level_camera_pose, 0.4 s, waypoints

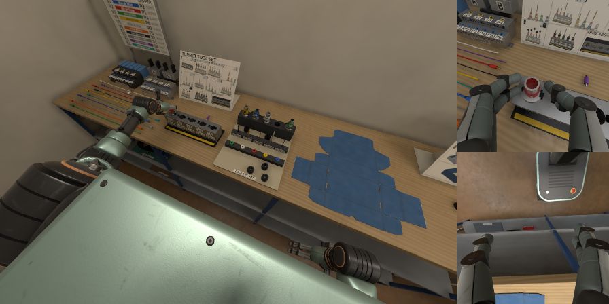R 308 690 -18, 0 100 1, -91 0 42, 126, tips 0 -75 146, 12 74 147, -12 74 147. L -340 590 700, 8 65 75, 99 3 -13, 37, tips 0 27 146, 12 -26 147, -12 -27 147. Base. Head 24 57. Camera 737, 0 84 55, 100 0 0
R577673246500600501409500542126t500500500i500500500m500500500 L415647425508565575599503487037t500500500i500500500m500500500 B500500500 E500500

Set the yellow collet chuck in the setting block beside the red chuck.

R577673245500600501409500542126 L415640425508565575599503487036
